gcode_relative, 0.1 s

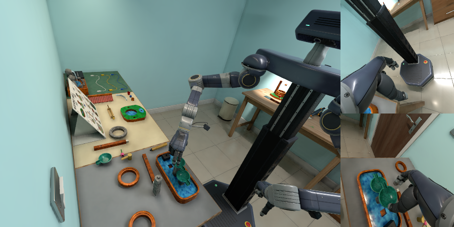R 510 -132 163, -1 1 -100, 77 64 0, 66, tips 15 6 124, 24 87 126, 7 87 126, -10 40 66, -21 39 59. L 294 213 150, -2 0 -100, 85 52 -1, 80, tips 15 1 124, 24 -94 126, 7 -94 126, -10 -40 66, -21 -39 59. Base. Camera 904 294 789, -48 -69 -55, -86 49 14

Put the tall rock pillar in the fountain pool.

T1 G91 G1 X15.9 Y4.5 Z3.5 A-0.5 B0.0 C-3.9 S46.6
T1 M100 (thumb) 0.0 4.0 0.0
T1 M100 (index) 0.0 -5.1 0.0
T1 M100 (middle) 0.0 -4.0 0.0
